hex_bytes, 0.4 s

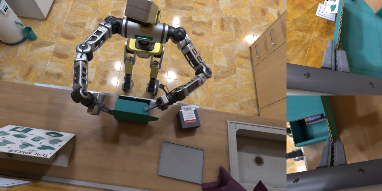R -152 950 285, 52 85 -10, -20 1 -98, 2. L 64 909 283, -91 6 -41, 2 99 11, 2. Base. Camera 1120, 5 93 37, 100 -5 0

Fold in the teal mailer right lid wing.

800800800800800800FF47FC7918005FB804504FFF800800800
